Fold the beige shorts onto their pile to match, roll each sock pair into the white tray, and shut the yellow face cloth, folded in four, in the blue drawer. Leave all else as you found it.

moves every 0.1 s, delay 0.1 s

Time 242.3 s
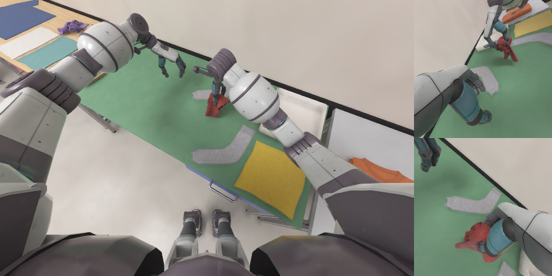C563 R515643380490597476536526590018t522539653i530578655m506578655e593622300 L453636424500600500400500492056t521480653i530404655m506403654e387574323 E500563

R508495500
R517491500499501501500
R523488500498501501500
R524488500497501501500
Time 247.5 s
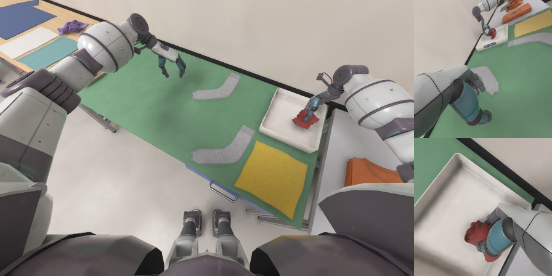C563 R639662363465571439536570562018t522539653i530578655m506577655e652592266 L453636424500600500400500492056t521480653i530404655m506403654e387574323 E500563

R494507490498500501500
R495506491
Re503497498
R499501499
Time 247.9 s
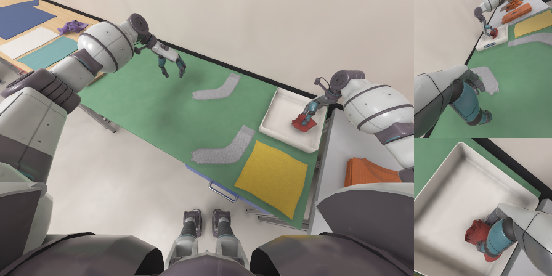C563 R637665359465570438535572560018t522539653i530578655m506577655e653592264 L453636424500600500400500492056t521480653i530404655m506403654e387574323 E500563

R500500500
hold
hold
R500501500502500499500
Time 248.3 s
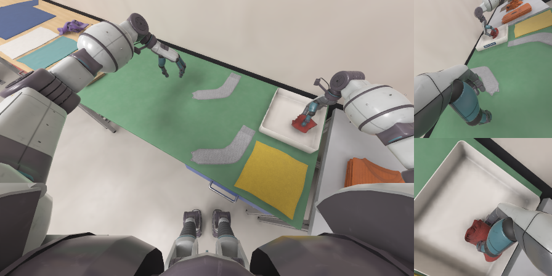C563 R636665358464569437535572560018t522539653i530578655m506577655e654591263 L453636424500600500400500492056t521480653i530404655m506403654e387574323 E500563

R500502499504500498500
R500503498506500497500
R499504498507500496500
R498504498507500496500
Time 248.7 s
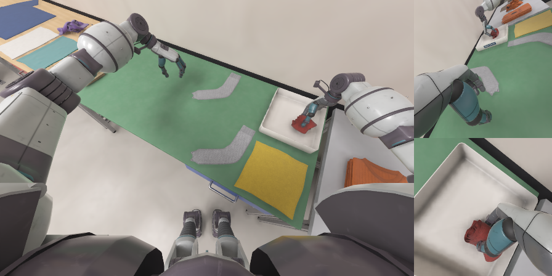C563 R637666358467574442537567565018t522539653i530578655m506577655e655591260 L453636424500600500400500492056t521480653i530404655m506403654e387574323 E500563

R499504498507501496500
R499503498507501497500
R499503499506500497500
R500501499t499500500i500500499
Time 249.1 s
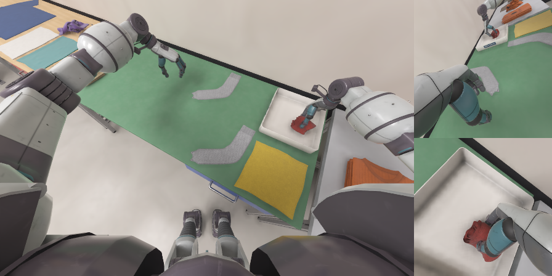C563 R636668358471582450541558571018t522539653i530578655m506577655e657589255 L453636424500600500400500492056t521480653i530404655m506403654e387574323 E500563

R500499500m500501500
R501499501t500496500i500504500m500504500
R501499501t500499500i500501501m500502500
R501498501t500496500i500504501m500504500
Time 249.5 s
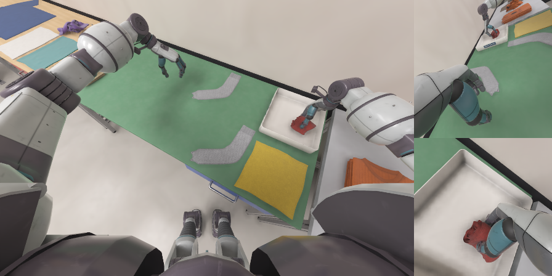C563 R636668358472583451541556572023t522536654i530580654m506579654e658588253 L453636424500600500400500492056t521480653i530404655m506403654e387574323 E500563

R500498501t500498500i500501500m500501500
R500498501t500495499i500504499m500504500
R500498501t500500499i500500499m501500500
R501497501t500498500i500503500m500503500
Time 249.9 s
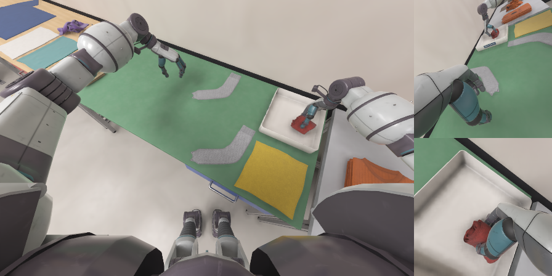C563 R636667358472583451541556572029t521533653i530583654m506582654e658588254 L453636424500600500400500492056t521480653i530404655m506403654e387574323 E500563

hold
R500498501t500495500i500505500m500506500
R500498501t500499500i500501500m500501500
R500498501t500497500i500503500m500503500
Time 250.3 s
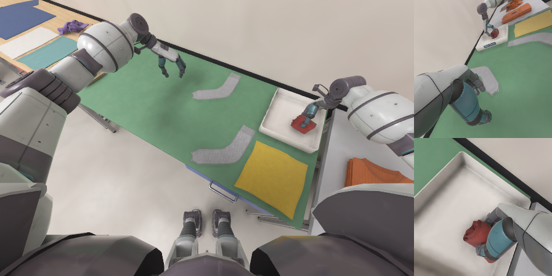C563 R637666359472583451541556572036t521530653i530586654m506587655e658588254 L453636424500600500400500492056t521480653i530404655m506403654e387574323 E500563

R501498501t500499500i500501500m500501500
R501498501t500495500i500505500m500505500
R501498501t500499500i500501500m500501500
R500498500t500496500i500503500m500503500
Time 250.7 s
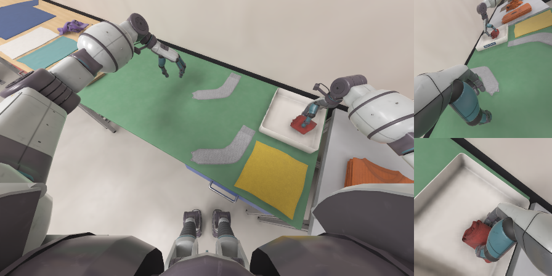C563 R637665359472583451541556572042t521527653i530590655m506590655e658588254 L453636424500600500400500492056t521480653i530404655m506403654e387574323 E500563

R500498500t500499500i500501500m500501500
R500498501t500495500i500504500m500504500
R501497501t500499500i500501500m500501500
R502495503502500499500t500496500i500504500m500504500
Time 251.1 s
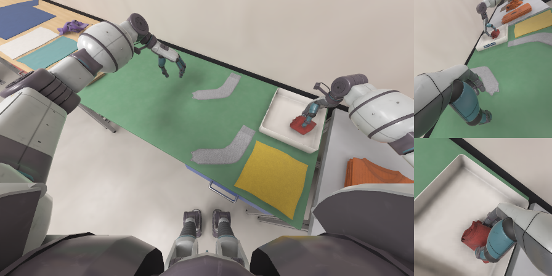C563 R637664360472583451541556572048t521524653i530592655m506592655e658588254 L453636424500600500400500492056t521480653i530404655m506403654e387574323 E500563

R503491505504500498500t500494500i500506500m500506500
R503488507505500497500t500491500i500509500m500509500
R504486507506500496500t500489500i500510500m500510500
R504485506507500496500t500489500i500511500m500511500
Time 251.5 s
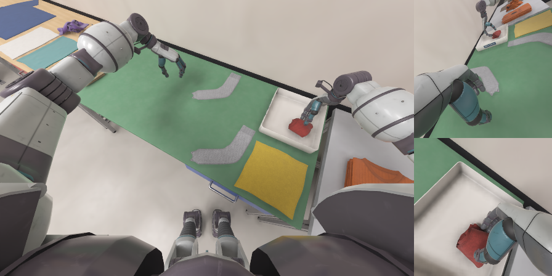C563 R638660362475586456543551575063t521516653i530600655m506600655e659586253 L453636424500600500400500492056t521480653i530404655m506403654e387574323 E500563

R504483505507500496500t501491500i500509500m500509500
R501480505508500496500
R500478503508500496500
R497476502509500495500t500499500
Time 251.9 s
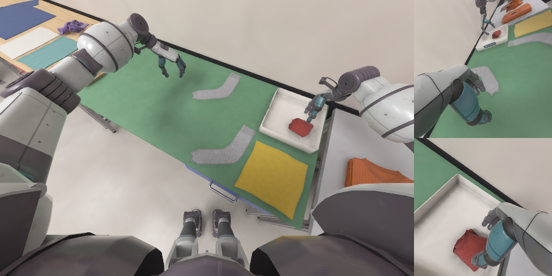C563 R640653365480592466546540580084t522506653i530610655m506610655e662581250 L453636424500600500400500492056t521480653i530404655m506403654e387574323 E500563

R495473503509500495500
R493473504509500495500
R493476505509500495500t500502500i499499500m500499500
R491483507508500496500t500506500i499495500m500495500
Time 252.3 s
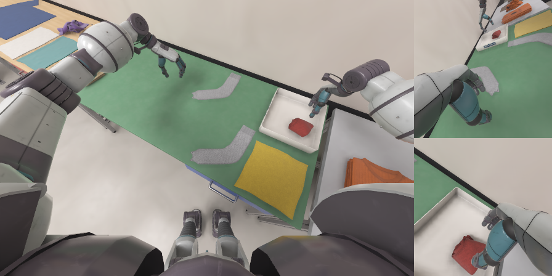C563 R638642367488597478548525584085t521506653i530611655m506611655e665575246 L453636424500600500400500492056t521480653i530404655m506403654e387574323 E500563

R490487509507500496500t500509500i500492500m500492500
R488490513506500497500t500511500i500490500m500490500
R485492516504500498500t499500500i501500500m500499500
R481494520503500498500t500507500i500495500m500498500
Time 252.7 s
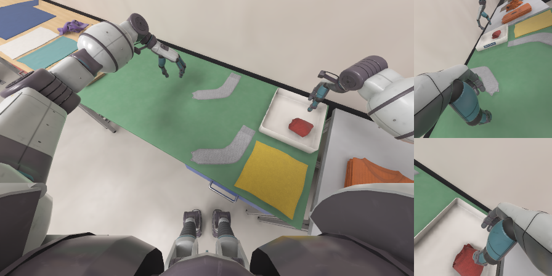C563 R634637371493599488549514586065t522516653i530601655m506602655e666575246 L453636424500600500400500492056t521480653i530404655m506403654e387574323 E500563

R478494523503500498500t500499500i500499500m500498500
R476495526503500498500t500503500i500495500m500495500
R474495528503500498500t500501500i500498500m500499500
R472496530503500498500t501515498i500490499m500496499
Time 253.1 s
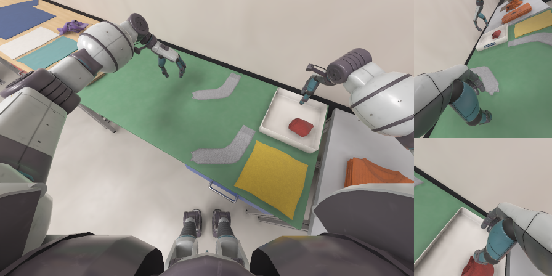C563 R625635381495600492550510586062t521517653i530599655m506599655e660584255 L453636424500600500400500492056t521480653i530404655m506403654e387574323 E500563

R471497531504500498500t500499500i500499500m500498500
R471497531t500499500i500499500m500499500e478516531
R472498530503500498500i500503500m500499500e478514531
R473497529503500498500e478513530
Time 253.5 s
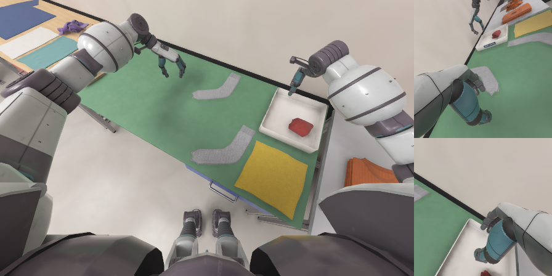C563 R613633395497600496550505587056t521520653i530595655m506597655e651593268 L453636424500600500400500492056t521480653i530404655m506403654e387574323 E500563

R473501527503500498500e478513528
R476499526
R479499523502500499500
R487500514
